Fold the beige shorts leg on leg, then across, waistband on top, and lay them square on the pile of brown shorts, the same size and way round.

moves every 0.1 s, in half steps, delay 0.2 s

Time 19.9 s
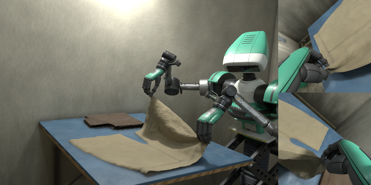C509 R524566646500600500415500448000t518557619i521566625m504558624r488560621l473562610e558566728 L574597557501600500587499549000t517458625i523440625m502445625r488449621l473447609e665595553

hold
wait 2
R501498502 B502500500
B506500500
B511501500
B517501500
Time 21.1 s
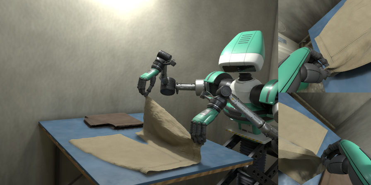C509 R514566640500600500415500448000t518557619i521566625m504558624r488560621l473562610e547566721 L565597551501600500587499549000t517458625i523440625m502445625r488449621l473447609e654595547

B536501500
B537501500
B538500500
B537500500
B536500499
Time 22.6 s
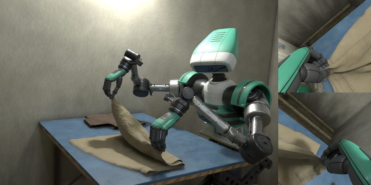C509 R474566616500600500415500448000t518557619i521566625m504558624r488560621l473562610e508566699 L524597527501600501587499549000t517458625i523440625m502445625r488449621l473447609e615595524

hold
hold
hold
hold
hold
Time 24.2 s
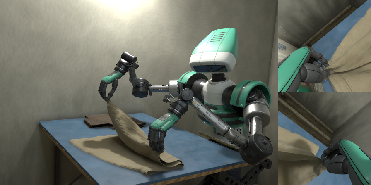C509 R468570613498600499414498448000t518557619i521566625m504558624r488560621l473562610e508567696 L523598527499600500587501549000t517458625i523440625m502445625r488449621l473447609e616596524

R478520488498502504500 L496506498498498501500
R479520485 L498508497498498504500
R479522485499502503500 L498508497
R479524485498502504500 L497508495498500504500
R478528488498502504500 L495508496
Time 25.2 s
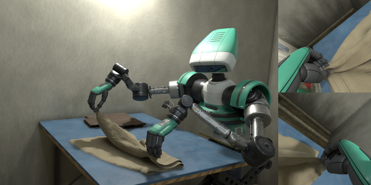C509 R456583606493600496413492451000t518557619i521567625m504558624r488560621l473562610e508572693 L520603525493600496586508550000t517458625i523440626m502445625r488449621l473447609e619598525

R482532490498502504500 L496508498498500504500
R485534491498504504500 L497508499498500504500
R485534491498504504500 L497510499
R487532491498502504500 L499510498499500503500
R488532493 L498508497498500504500
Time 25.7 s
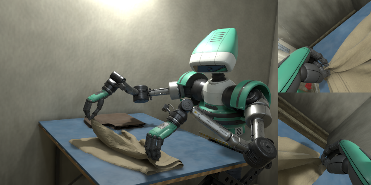C509 R451593603489599494412488454000t518557619i521567625m504558624r488560621l473562610e508576692 L519606524490599494586511550000t517458624i523440626m502445625r488449621l473447609e620599525

R490532495499502503500 L498506497
R490530495498502504500 L499508498499500503500
R491532494498502504500 L499508498499500503500
R492530495 L499508498498500504500
R494526494499502503500 L499508498
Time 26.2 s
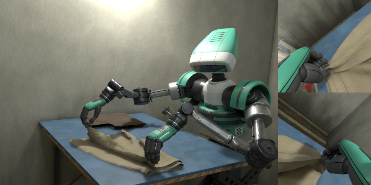C509 R448601601486599493412485455000t518557619i521567625m504558624r488560621l473562610e509579692 L519608523487599493586514549000t517457624i523440626m502445625r488449621l473447609e622601526

R495526496 L499506498
R496524498 L499506498498500501500
R496522498498502501500 L499506498
R496518498 L500504500499500503500
R497510499
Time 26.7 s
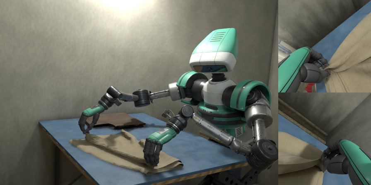C509 R446608600485599493411483457000t518557619i521567625m504558624r488560621l473562610e510582691 L518610523486599492586516549000t517457624i523440626m502445625r488449621l473447609e623601526

R500502500
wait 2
R501502502i499484495 L500502500m502511495
R500506500499500503500t500508495i499488497m500498499r500502500l500502500 L500506500498498501500t501476488i497513495m502505497r500496501l499495500
R500508500t498486503i500496499m500506501r500506500l500506500 L500508500t499500497i498501498m502494499r500491500l499489500
R497508499t498472505i500502500m500511501r500509500l500508500 L499506498498500501500t498516500i499492500m501488500r500487500l500487500
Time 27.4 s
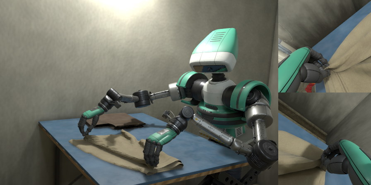C509 R446610600485599492411483457000t518557619i521567625m504558624r488560621l473562610e510583691 L518611523485598492585517549000t517457624i523440626m503445626r488449621l473447609e624602526

R497506499t497467506i500504501m500513502l500508500 L499506498t498520500i500491500m500487500r500491499l500487500
R497504499498500501500t498476503i500505501m500508501 L499506498t498520500i500490500m500489500r500490500
R497502499t499489501m500502501 L499504498t499509500i500496500m500496500r500493500l500494500
R496502498499500503500t500497500 L499502498498500501500t500502500
R495502496m500499500 L497500499t500498501i500501500
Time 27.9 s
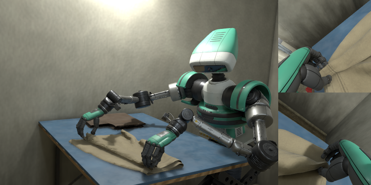C509 R445612599483598492412481457030t515525625i521569625m504570625r487569621l473572610e510583691 L518612522484598490585518549032t515477624i521430625m504430625r488434621l472431609e624602526

R495502496t500501500 L496500498t500494500r500503500l500504500
R492500495498500501500 L492500495t501489498i500504499m500502499
R488500493 L491500494499500503500t501487497i500506499m500503499r500504500
R487500491 L488500493t501492498i500504499l500502500
R486500490499500503500 L488500493t500499500i500501500m500501500r500502500
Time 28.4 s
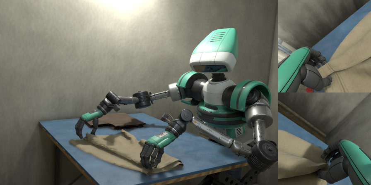C509 R443613598482598491412480457030t515524625i521569625m504569625r487569621l472572610e510583690 L516613521484598490585519549024t515470623i521432625m504431625r488433621l472432609e623603527

R485500491 L487498494t500503501r500502500l500502500
R483500492 L486498493t499504502i500498501
R482500490 L486498493t500503501
R482500490499500503500e501506483 L487500491t500502501r500501500
R484500489 L487500491r500502500l500501500
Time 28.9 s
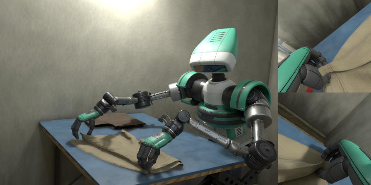C509 R439613596481598491412479457030t515524625i521569625m504569625r487569621l472572610e510583685 L513613519483598490585520549021t515469623i521433625m504433625r488436621l472434609e620602527

R485500491 L486500493498500501500t500501500
R485498491498500501500 L486498493m500501501
R485498491 L488500493t500505500i500498500m500498501r500493500l501493500
R482498490499500503500 L488500493499500503500t499506500
R484498489498500504500 L487500491
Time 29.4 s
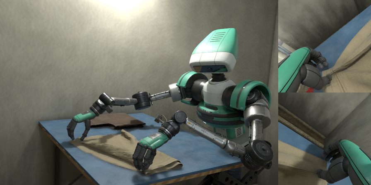C509 R435613593480597490412478457030t515524625i521569625m504569625r487569621l472572610e509583681 L509613517483598489585521549024t515471624i521433625m504433625r488438621l472435609e617602528

R484500489 L487500491t500504501
R482500490499500503500 L486498493
R484500489 L486498493
R485500491499500503500 L487500491t500499500
R485498491 L488500493499500503500
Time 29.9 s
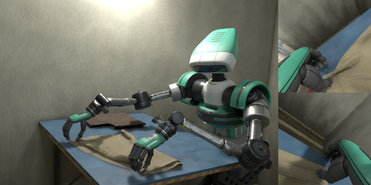C509 R430613590478597489413475457030t515524625i521569625m504569625r487569621l472572610e509582676 L505613515482598489585521549033t515479625i521431625m504431626r488431621l473428609e614602528

R487498491 L488500493t500497499
R490500495498500501500 L491498494
R493498497 L492498495t500497499
R496496498 L493496497t500498500
R498490497 L493492497t500499500
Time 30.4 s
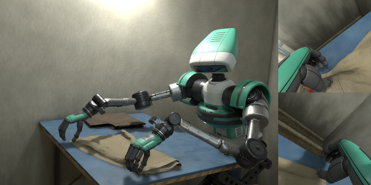C509 R426613588477597488413474458030t515524625i521569625m504569625r487569621l472572610e509581672 L502613513481597489584522549031t515477624i521431625m504431626r488431621l473428609e612601529

R499484498 L494486499
R499480498 L494480499
R501476497 L496476500
R501472497 L496474500
R502468496 L496470500
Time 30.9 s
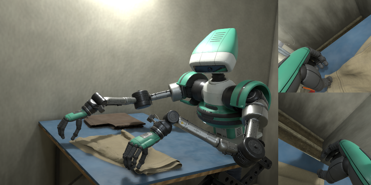C509 R425610587477597488413474458030t515524625i521569625m504569625r487569621l472572610e509579671 L501610513481597489584523549030t515475624i521431625m504431626r488431621l473428609e610600529

R502468496 L497470502
R502480499 L499482503
L498492501
L500498500
R500498500
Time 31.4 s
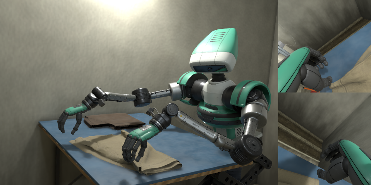C509 R426603587477597488413474458030t515524625i521569625m504569625r487569621l472572610e509577671 L500604513481597489584522549030t515475624i521431625m504431626r488431621l473428609e607598529

hold
hold
R514500507502498496500
R528500513503498493500
R531500518505498492500
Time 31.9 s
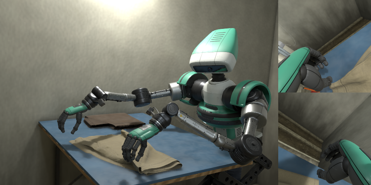C509 R427603587478597489413475457030t515524625i521569625m504569625r487569621l472572610e508577672 L500604513481597489584522549030t515475624i521431625m504431626r488431621l473428609e607598528

R531502515505498492500
R530504514505498492500
R528504513505498492500
R526502514505498492500
R528502513505498492500
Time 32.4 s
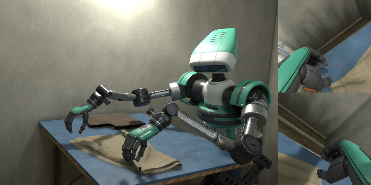C509 R435604591484598492413482455030t515524625i521569625m504569625r487569621l472572610e508578678 L500604513481597489584522549030t515475624i521431625m504431626r488431621l473428609e607598528

R526504514503498491500
R526504514503498491500
R526506514505498492500e503508512
R526506511505496492500
R525508513505496492500
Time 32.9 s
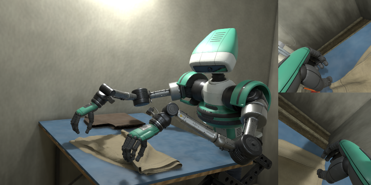C509 R442605595491600496412490453030t515524625i521569625m504569625r487569621l472572610e508579682 L500604513481597489584522549030t515475624i521431625m504431626r488431621l473428609e608598529

R523508514505498492500
R522510512505498492500
R518510510505498492500
R514510507
R512510507502500496500
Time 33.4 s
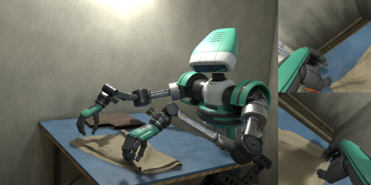C509 R448608598498600500413498450030t515524625i521569625m504569625r487569621l472572610e509580685 L500604513481597489584522549030t515475624i521431625m504431626r488431621l473428609e608598529

R508512505501500497500
R507512503
R504512502
R501512502
R501508502
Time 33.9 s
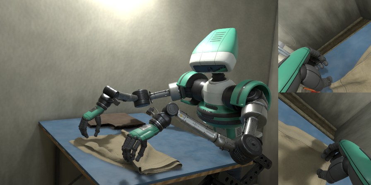C509 R450611600500600500413500450030t515524625i521569625m504569625r487569621l472572610e509581687 L500604513481597489584522549030t515475624i521431625m504431626r488431621l473428609e608598529

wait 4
R502500499
hold
R500502500
hold
hold
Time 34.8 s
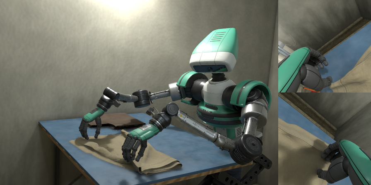C509 R450613600500600500413500450030t515524625i521569625m504569625r487569621l472572610e509582687 L500604513481597489584522549030t515475624i521431625m504431626r488431621l473428609e608598529

R502500499
R502502499
hold
hold
R498500501
R497502499
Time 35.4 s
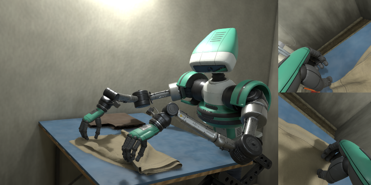C509 R450613599500600500413500450030t515524625i521569625m504569625r487569621l472572610e509582687 L500604513481597489584522549030t515475624i521431625m504431626r488431621l473428609e608598529

R493502497
R492500495
R490500495
R488502493
R488502493
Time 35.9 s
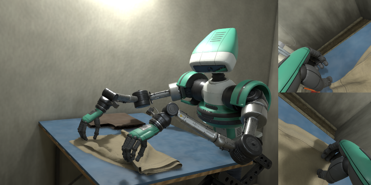C509 R449614599500600500413500450030t515524625i521569625m504569625r487569621l472572610e509582685 L500604513481597489584522549030t515475624i521431625m504431626r488431621l473428609e608598529

R488502493
R488500493
R488500493
R488500493
R491502494
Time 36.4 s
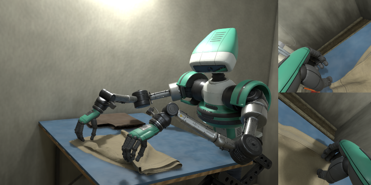C509 R445615597500600500413500450030t515524625i521569625m504569625r487569621l472572610e509581682 L500604513481597489584522549030t515475624i521431625m504431626r488431621l473428609e608598529

R492502495
R492502495
R492500495
R493502497m500501500
hold
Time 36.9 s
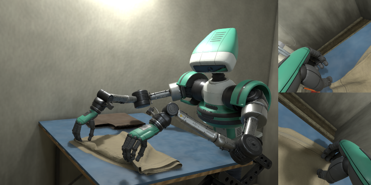C509 R443615595500600500413500450029t515524625i521569625m504569625r487569621l472572610e509580679 L500604513481597489584523549030t515475624i521431625m504431626r488431621l473428609e608598529

Ri500501500
hold
R500502500
hold
R500494500t500494499i500507500m499508500r500506500l500505500 L499496498500502500500t500506500i500494500m500494500r500493500l500494500
R500482500t500487499i499514500m499515500r500511500l500510500 L500490496501506497500t500512500i500489500m500488500r500488500l500488500
R500474500t500483500i499520500m499521500r500513500l501511500 L501484494501508497500t500515500i500486500m500486500r500487501l500486500
R502468499t500489500i500511500m500511500r500510500 L503484493501508497500r500490500
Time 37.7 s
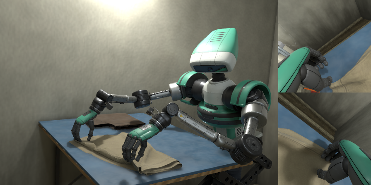C509 R443614595500600500413500450035t515522624i521572625m504572625r487572621l472575610e509580679 L500603513481597489585522548035t515478624i521428625m504428626r488427621l473425610e607597528

R502468499i500503500m501503500r500506500l500505500 L503484493501508497500
R502470499m501497500l499504500 L503484493503508498500t500502500
R508470497i500498500 L503486493503510498500
R517466494500502500500 L503488493501510497500
R530466490500506500500 L503488493501510497500
